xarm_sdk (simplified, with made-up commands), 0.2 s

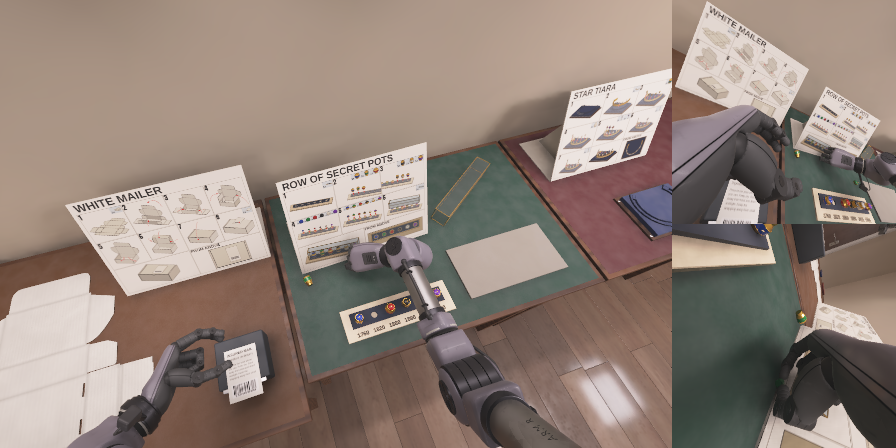R 571 -193 8, 61 2 -79, -3 100 -1, 0, tips 15 34 108, 22 55 109, 5 44 67, -12 41 60, -27 38 54. L 369 170 237, 8 -90 -43, -95 -20 23, 48, tips 15 -16 124, 23 -78 126, 5 -78 125, -11 -40 66, -27 -37 59. Base. Head -17 60. Camera 224 -20 877, 48 -15 -87, -30 -96 0
right.set_servo_cartesian([570.8, -193.1, 8.1, -179.5, 37.9, -177.7])
right.set_gripper_position(3)
right.move_thumb(15.5, 34.0, 108.4)
right.move_index(21.6, 54.9, 109.4)
right.move_middle(5.0, 43.7, 66.6)
right.move_ring(-11.5, 40.9, 59.7)
right.move_little(-27.3, 38.4, 54.0)
left.set_servo_cartesian([368.9, 170.3, 237.1, 151.9, -60.7, -53.2])
left.set_gripper_position(423)
left.move_thumb(15.3, -15.7, 124.4)
left.move_index(23.3, -78.5, 125.5)
left.move_middle(5.0, -78.5, 125.4)
left.move_ring(-11.3, -40.2, 65.7)
left.move_little(-27.0, -37.5, 59.4)
base.move(0.0, 0.0, 0.0)
head.move(-17.2, 60.2)

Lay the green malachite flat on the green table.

right.set_servo_cartesian([566.4, -193.8, 18.1, -179.5, 37.9, -177.7])
right.set_gripper_position(5)
right.move_thumb(16.5, 37.2, 107.2)
right.move_index(21.6, 52.8, 108.1)
right.move_middle(5.0, 43.7, 66.5)
right.move_ring(-11.4, 41.0, 59.7)
right.move_little(-27.1, 38.6, 53.7)
left.set_servo_cartesian([368.7, 170.2, 237.1, 151.8, -60.7, -53.2])
left.set_gripper_position(425)
left.move_thumb(15.4, -15.5, 124.4)
left.move_index(23.5, -78.5, 125.5)
left.move_ring(-11.4, -40.2, 65.8)
left.move_little(-27.0, -37.2, 59.3)
base.move(-0.1, 0.1, 0.0)
